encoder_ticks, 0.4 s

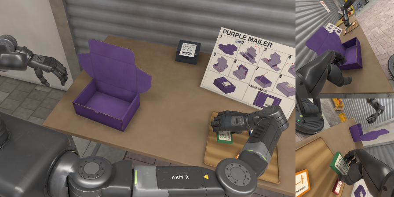R joints 80 70 -80 53 133 -83 -131, 496 -512 860, 42 8 -91, -18 98 0, 49, tips 15 16 124, 21 81 126, 4 79 126, -12 72 121, -28 74 109. L joints 59 67 -46 117 104 -63 -28, 416 194 949, 6 -17 -98, -34 92 -18, 52, tips 15 -13 124, 21 -80 125, 4 -80 125, -12 -81 121, -28 -83 109. Torso joints 239. Base. Camera -135 -420 1651, 64 23 -74, 35 -94 1
2953,2839,1135,2656,3559,1100,555,49,15,16,124,21,81,126,4,79,126,-12,72,121,-28,74,109,2724,2809,1530,3385,3230,1331,1734,52,15,-13,124,21,-80,125,4,-80,125,-12,-81,121,-28,-83,109,239,0,0,2048

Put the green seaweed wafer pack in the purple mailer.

2978,2924,1165,2959,3511,1228,790,34,18,55,112,20,53,119,5,64,122,-12,73,121,-28,74,109,2724,2808,1530,3384,3230,1331,1733,52,15,-13,124,21,-80,125,4,-80,125,-12,-81,121,-28,-83,109,239,0,0,2048
